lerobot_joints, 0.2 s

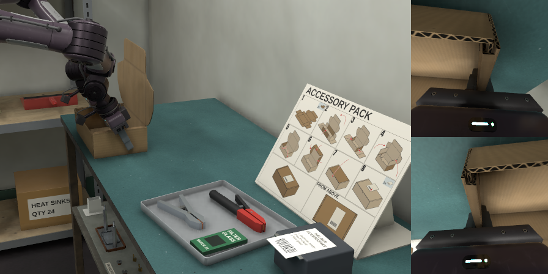R joints 80 13 -110 92 -58 -34 157, 491 12 31, 42 5 -91, -13 99 0, 9. L joints 85 61 -122 113 -40 -35 138, 457 270 23, 41 5 -91, -13 99 0, 9. Torso joints 782. Base. Camera 268 -1602 660, 26 90 -35, 96 -27 1
{"right_j1.pos": 79.6, "right_j2.pos": 13.0, "right_j3.pos": -110.0, "right_j4.pos": 91.6, "right_j5.pos": -58.4, "right_j6.pos": -34.0, "right_j7.pos": 157.2, "right_grip.pos": 8, "left_j1.pos": 85.2, "left_j2.pos": 61.2, "left_j3.pos": -122.0, "left_j4.pos": 113.2, "left_j5.pos": -40.1, "left_j6.pos": -34.9, "left_j7.pos": 138.0, "left_grip.pos": 9, "t1.pos": 782.0, "forward.pos": 0.0, "left.pos": 0.0, "turn_left.pos": 0.0}

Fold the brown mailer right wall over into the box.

{"right_j1.pos": 78.5, "right_j2.pos": 12.7, "right_j3.pos": -110.9, "right_j4.pos": 89.9, "right_j5.pos": -56.4, "right_j6.pos": -34.2, "right_j7.pos": 155.6, "right_grip.pos": 7, "left_j1.pos": 84.4, "left_j2.pos": 61.0, "left_j3.pos": -122.6, "left_j4.pos": 112.5, "left_j5.pos": -38.1, "left_j6.pos": -35.8, "left_j7.pos": 137.0, "left_grip.pos": 7, "t1.pos": 781.1, "forward.pos": 0.0, "left.pos": 0.0, "turn_left.pos": 0.0}
